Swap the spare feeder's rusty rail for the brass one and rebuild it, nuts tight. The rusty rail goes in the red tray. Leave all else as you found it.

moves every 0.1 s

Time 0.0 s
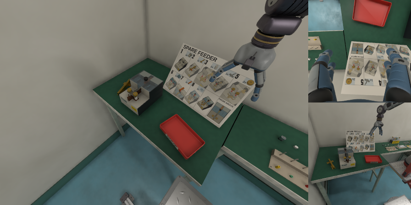C551 R571573331500600500425500567126t518426647i518574647m482574647r482426647e552471247 E542550

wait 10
R501500500
B500500501
R502500499 B500500502
R503500498500501500500 B500499503
R505500498 B500499504
R505500498500501500500 B500499505
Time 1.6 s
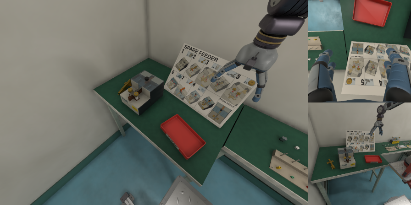C550 R573573330500600501426500567126t518426647i518574647m482574647r482426647e553471246 E542550

R506500498500501500500 B500499506
R507500497500502500500 B500499507
R509500497 B500499507
R509500496500502500500 B500499508
R510500496 B500498509
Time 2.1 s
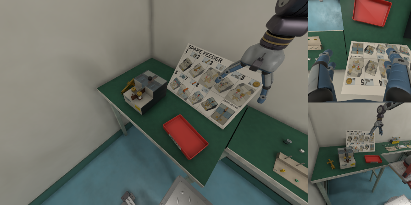C551 R576573329500600501428500569126t518426647i518574647m482574647r482426647e554471246 E542550

R511500496500502500500 B500498511
R513500495500502500500 B500498512
R512500494500503500500 B500498512
R513500494500503500500 B500498513
R515500494500503500500 B500498514
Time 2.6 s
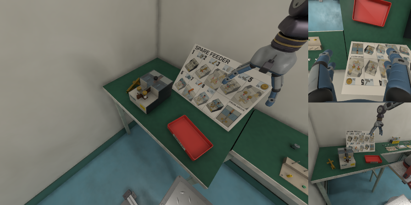C550 R583573326500600501431499572126t518426647i518574647m482574647r482426647e555471244 E542550

R515500493500503500500 B500498515
R516500492500503499500 B499497516
R517500492500503499500 B499497516
R518500491500503500500 B500497517
R519501491500504500500 B500497518
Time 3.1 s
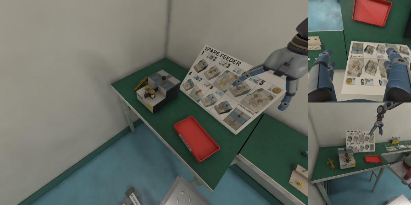C551 R591573322500600501435499576126t518426647i518574647m482574647r482426647e558471243 E542550

R518500490500504500500 B500497519
R519500489500504500500 B500496519
R520500489499504500500 B499496520
R520499488500504500500 B499496521
R521500488500504500500 B499497522
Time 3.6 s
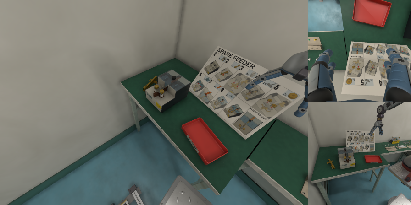C551 R601573316500600501440499580126t518426647i518574647m482574647r482426647e560471241 E542550

R522500487500504500500 B499496522
R521499487500504499500 B499496522
R523501486500505499500 B499496522
R522500485500505500500 B499496523
R523500485499505500500 B499496524
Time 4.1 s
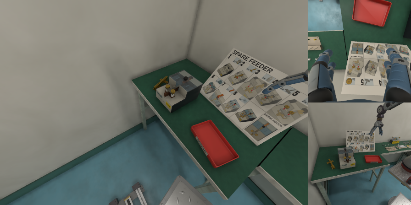C551 R612573309500600501447499585126t518426647i518574647m482574647r482426647e563470239 E542550

R522499484499505500500 B499495525
R522500484500505500500 B499495525
R523501483500505500500 B498495525
R523500482500505500500 B498496525
R523500481500505500500 B499496526
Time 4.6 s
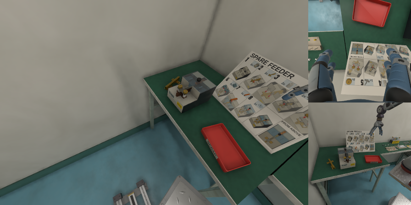C551 R624573301500600501455499589126t518426647i518574647m482574647r482426647e567471237 E542550

R523500481500505500500 B499496526
R523500481500505499500 B498495527
R523500480499505499500 B498495527
R523500480499505500500 B498495527
R522500480500505500500 B498496526
